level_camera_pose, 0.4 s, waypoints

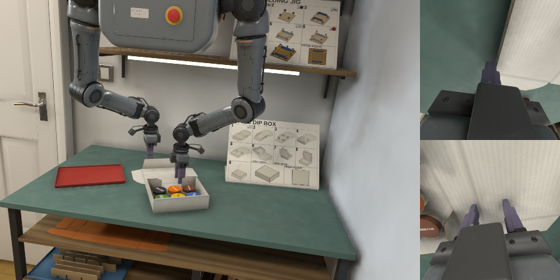R -85 589 1308, 0 100 0, -32 0 95, 50. L -240 552 1431, 0 100 1, 31 1 -95, 0. Base. Camera 603, 2 30 96, 100 -8 0
R479647577500600500468500595050 L440638608500600501531501405000 B500500500

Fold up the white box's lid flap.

R479649577500600501467499595050 L442641600500600500531500405001 B501500500
